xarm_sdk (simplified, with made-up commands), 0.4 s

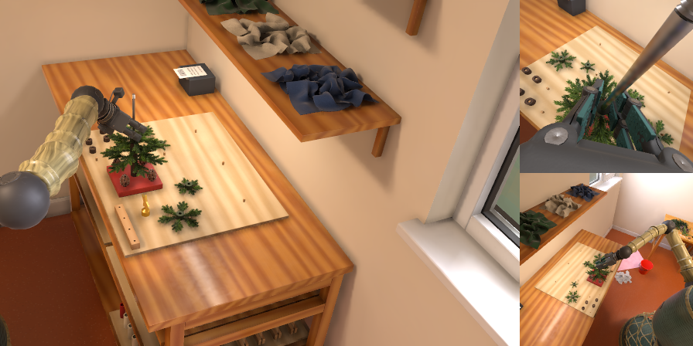R 732 102 1023, 55 45 -71, 64 -77 0, 21. Camera 699 -1456 2084, 21 77 -61, 98 -18 12
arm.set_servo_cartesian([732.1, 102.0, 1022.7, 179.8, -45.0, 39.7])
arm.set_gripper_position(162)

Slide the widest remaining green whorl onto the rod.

arm.set_servo_cartesian([731.0, 102.2, 1019.2, 180.0, -44.4, 39.6])
arm.set_gripper_position(285)
